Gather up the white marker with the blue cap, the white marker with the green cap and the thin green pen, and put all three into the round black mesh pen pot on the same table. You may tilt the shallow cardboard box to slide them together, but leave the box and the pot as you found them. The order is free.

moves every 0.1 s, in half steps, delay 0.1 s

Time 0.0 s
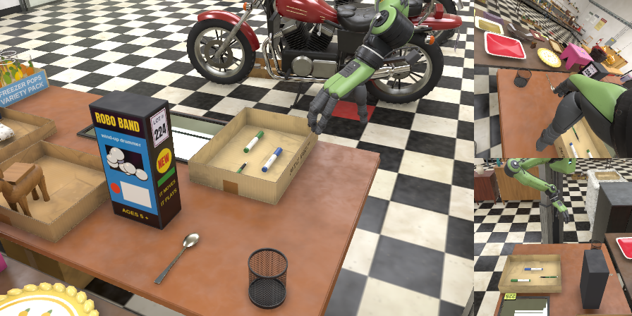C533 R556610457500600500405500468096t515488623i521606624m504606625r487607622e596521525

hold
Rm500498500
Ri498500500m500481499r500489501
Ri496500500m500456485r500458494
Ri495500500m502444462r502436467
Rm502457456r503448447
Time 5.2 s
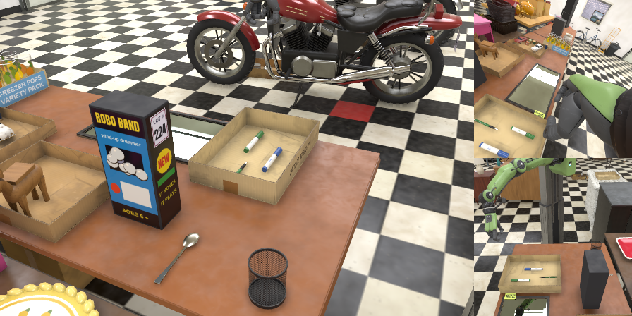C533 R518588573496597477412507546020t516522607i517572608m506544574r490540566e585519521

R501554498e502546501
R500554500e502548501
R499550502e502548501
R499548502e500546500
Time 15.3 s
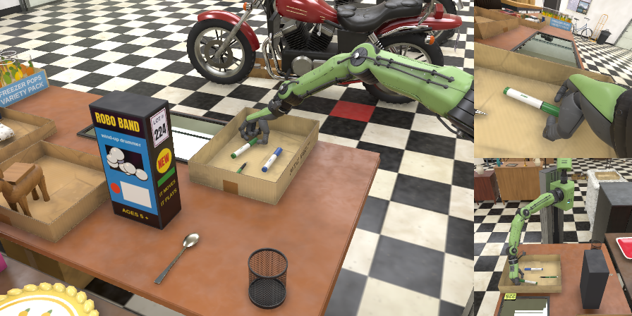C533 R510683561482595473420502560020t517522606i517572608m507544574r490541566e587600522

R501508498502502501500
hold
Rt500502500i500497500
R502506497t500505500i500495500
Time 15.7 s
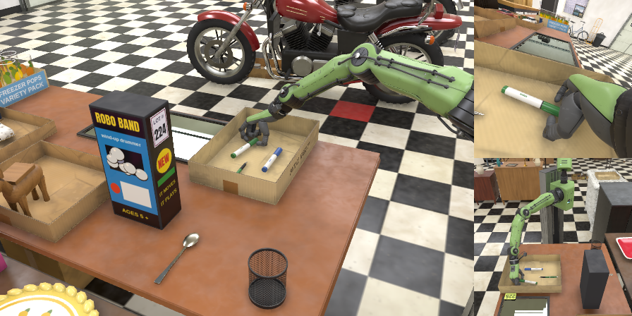C533 R510684561481595476421499561020t517522606i517572608m507544572r490541566e588600522

Ri500495500
Ri501495500
Rt500497500i501495500
Ri501495500
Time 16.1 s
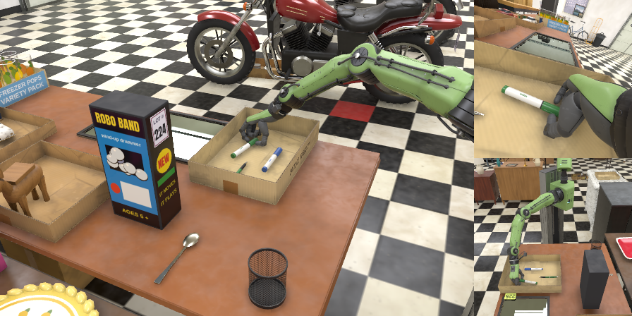C533 R510684561481595476421499561014t517526606i517566608m507544572r490541566e588600522

Ri501495500
Ri500495500
Ri500495500
Ri500495500
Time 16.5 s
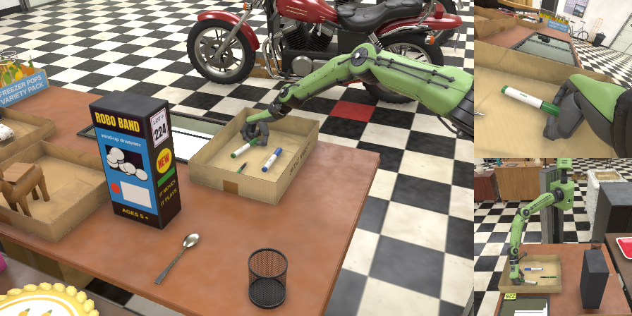C533 R510684561481595476421499561014t517523606i518560608m507544572r490541566e588600522

Ri500499499
Rt500503499i500498498m500500502r500500499
Rt500505499i501496497m500500499r500500497
Rt500506498i501494497m500500497
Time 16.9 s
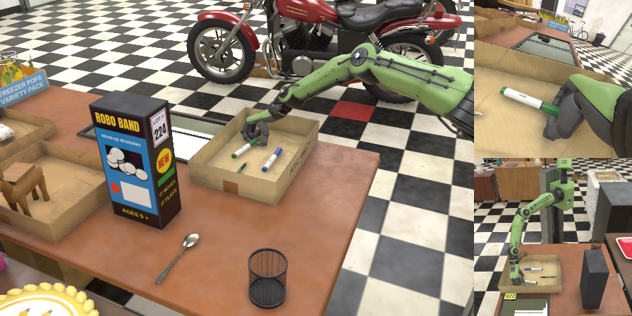C533 R510684561481595476421499561012t517523606i518558608m507544571r490541566e588600522

Rr500500497
R501498498498498499500t500505498i501494498m500500497r500500497
R501492498496496499500m500500497
R500484500492496497500t500503499i501494498r500500497
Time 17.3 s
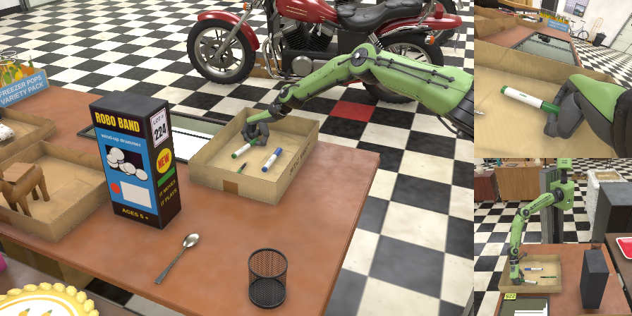C533 R510684561481595475421500561008t517527606i518557607m507544568r490541563e588600522

R500476500491494499500t500500499i501496498m500500497r500501497
R499464502489492498500t500499500
R499456502488492497500t500499499m499500500
R499446502487492494500
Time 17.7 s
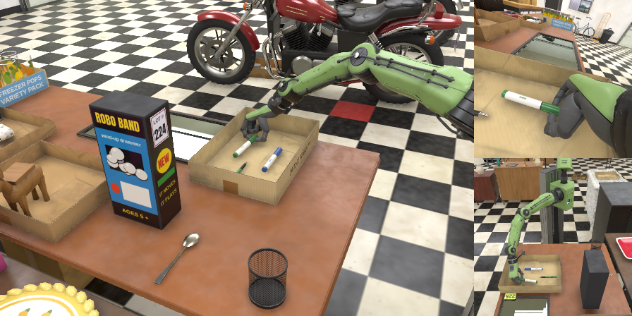C533 R510680561484594469418505557009t517527606i519558608m507544565r490541559e587599522

R499442502487490494500t500501499m500500502
R500454500
R501478498497498498500
R501496498
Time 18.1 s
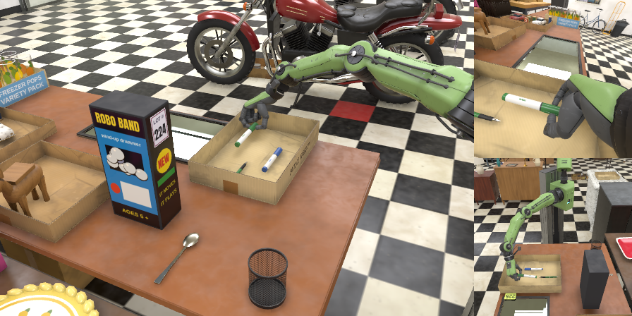C533 R510669561489591461415512552009t517526606i519557608m506544566r490542559e584597520

hold
hold
hold
R500498500
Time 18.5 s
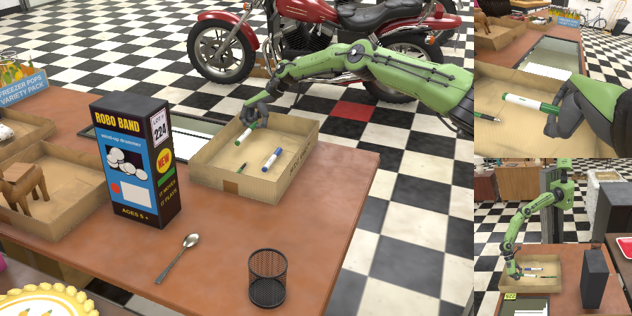C533 R510669561489591461416513552009t517526606i519557608m507544566r490542559e584597520

R500488500
R500472500e500478500
R500456500e500462500
R501444498e498454499
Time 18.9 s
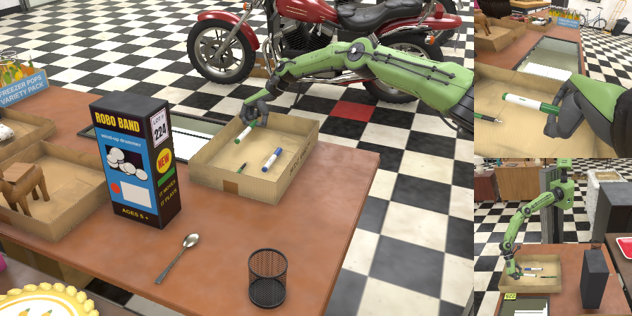C533 R510667561489591461416513552009t517526606i519557608m507544566r490542559e584595520

R499440497e498450499
R499444497e498452499
R501446498e500452500
R504450498e500454500
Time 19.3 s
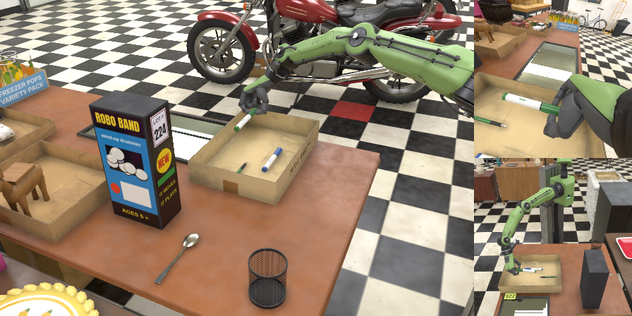C533 R510655561489591460415513552009t517526606i519557608m507544566r490542559e584584520

R502452497e500454500
R502452497e500454500
R501456498502500501500e502454501
R501468498e503460502
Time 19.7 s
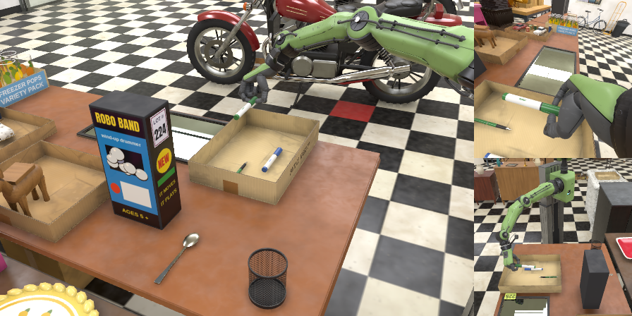C533 R510645561490591460415513552009t517526606i519557608m507544566r490542559e584574520

Re503478502
R501496498
hold
hold
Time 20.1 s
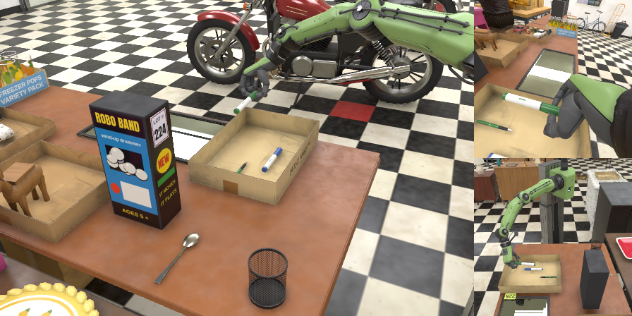C533 R510641561489591461415512552009t517526606i519557608m507544566r490542559e584569520

hold
R489500483502494508500
R474504466503488517500
R461508450506484523500
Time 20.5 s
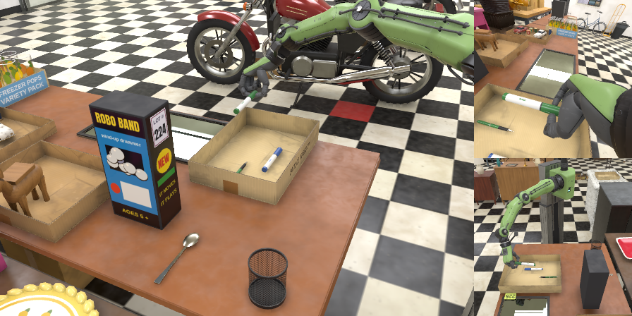C533 R509641560488591460414511550009t517526606i519557608m507544566r490542559e585569520

R454506439507482529500
R452504428508480532500
R452504423510480533500r500500501
R454502420514482533500
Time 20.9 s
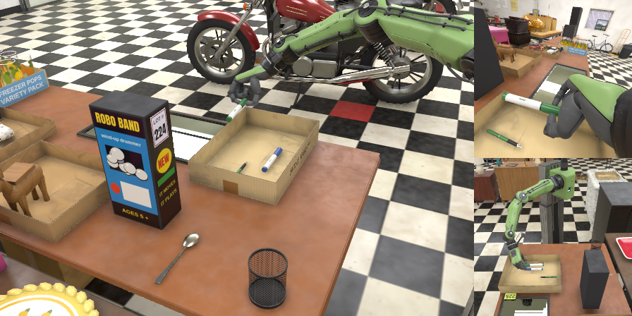C533 R500643548476590462408492539009t517526606i519557608m507544566r490542559e589571522

R455502415517484533500t500502499i501496498
R458500410518484531500t500503499i501495498m500500499r500500499
R459500406518484531500t499501499i500496498
R463496404521486530500m499500500
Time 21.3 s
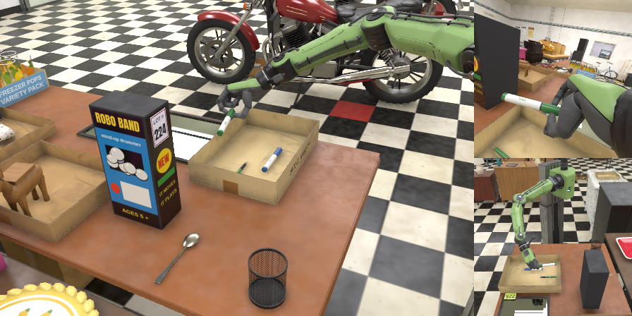C533 R490643531461586469409468525009t517527606i519557608m507544566r490542559e594578524

R466494402525486528500m500500501
R470492397528488526500t500501500r500500501
R475492395530488524500
R479490393531488523500
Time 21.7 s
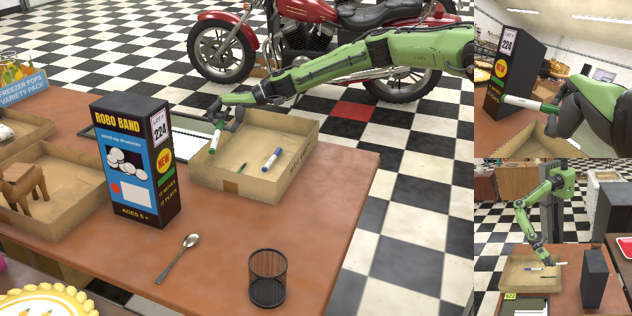C533 R482642511446582479416447509009t516526606i518557608m506544566r490542558e597591523

R485488392532488521500
R492488392534490517500
R496486392535492516500
R502486391536492514500
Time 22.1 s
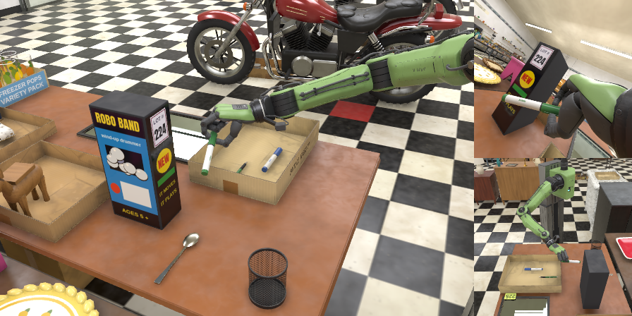C533 R479639490436576492424436490009t517526607i518557608m507544566r490542559e597606517

R507484390534492513500
R514484392536492511500
R519482395535492509500
R525482397534494506500
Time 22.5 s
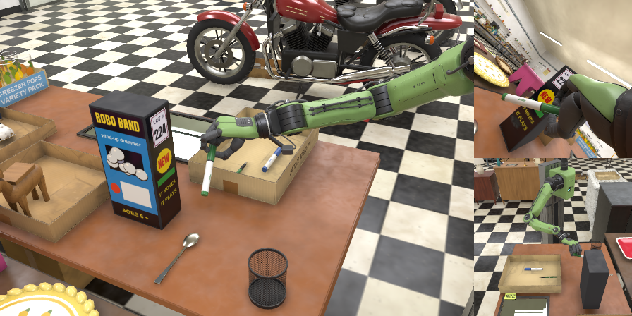C533 R480636468429570507431434470009t517526607i518557608m507544566r490542559e596623505

R528482399534494503500
R531484401533492500500
R533484402533490498500
R535484403532490495500
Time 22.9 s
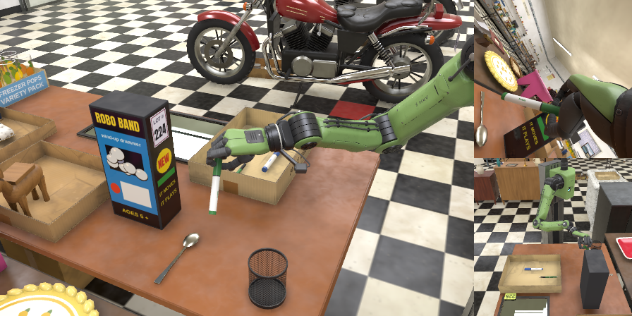C533 R485632448427565520435442452009t517526607i518557608m507544566r490542559e595637487

R535482403532486492500
R535484406533484490500
R535486410532480488500
R535488418530478486500
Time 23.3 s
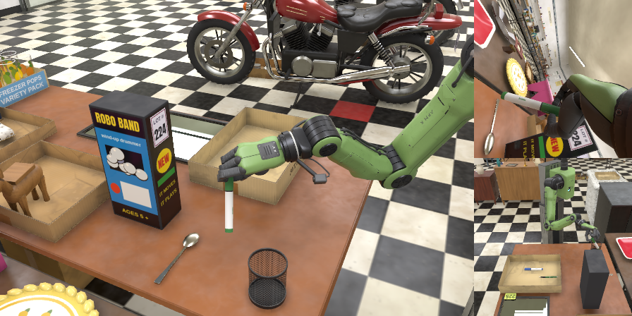C533 R492628429428563528437458434009t517526607i518557608m507544566r490542559e593647463

R533492424529476485500
R528494435527476484500
R523496446527476484500
R520500458527476484500
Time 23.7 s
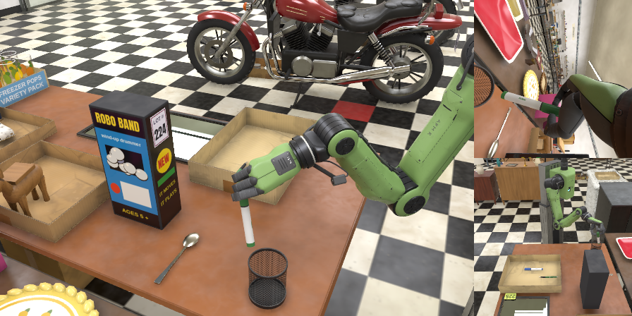C533 R498626414430564530446479419009t517526607i518557608m507544566r490542559e592648441

R520506465523478487500
R516524475514484490500
R514538485506490494500
R509530494502496497500
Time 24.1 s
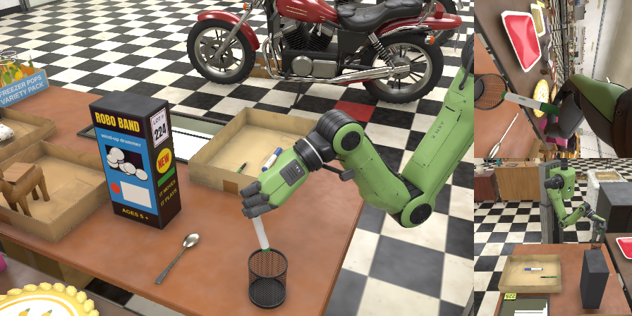C533 R502628407431565531457497410009t517526607i518557608m507544566r490542559e591646431

hold
hold
R500500500
R500502500
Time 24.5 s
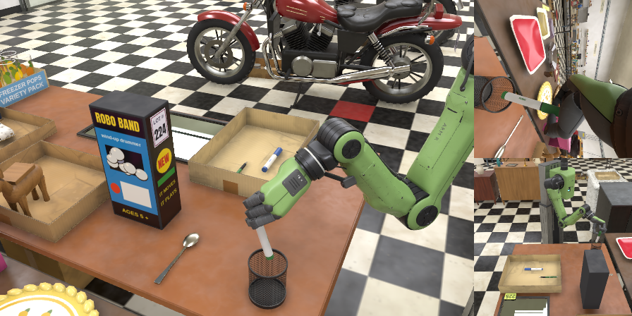C533 R503632406431566530459499409009t517526607i518557608m507544566r490542559e593647431

R498512499501498506500
R498528496502496508500
R505554492
R515574491501498503500
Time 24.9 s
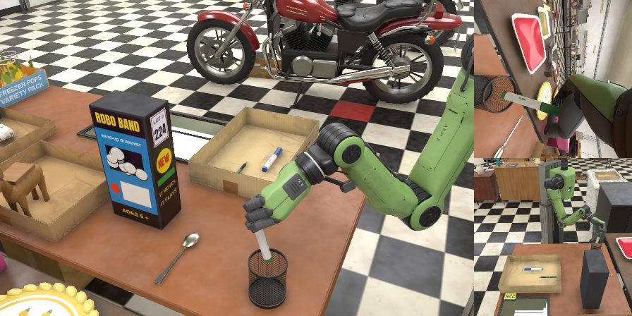C533 R503634406429564530460498408009t517526607i518557608m507544566r490542559e596648431

R520580492499498502500
R519570493
R513556494
R510544495
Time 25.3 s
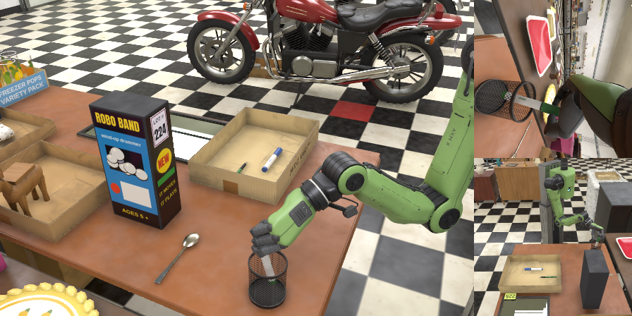C533 R506649404428563529461497408009t517526607i518557608m507544566r490542559e608652433

R508532496
R507524497i500498499
R504514498t500501500i500499500
Rt500499500i500501500
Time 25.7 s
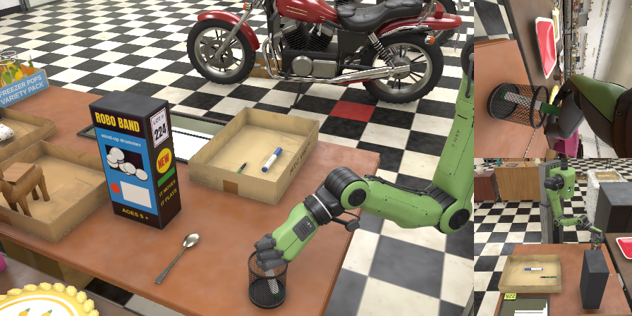C533 R508656403428563529461497408009t517526607i518557608m507544566r490542559e613653433

Rt500497500i500502500
Rt500496501i500503499
Rt499495501i499504499
R500500500t500497500i499509500m500500503r500499503
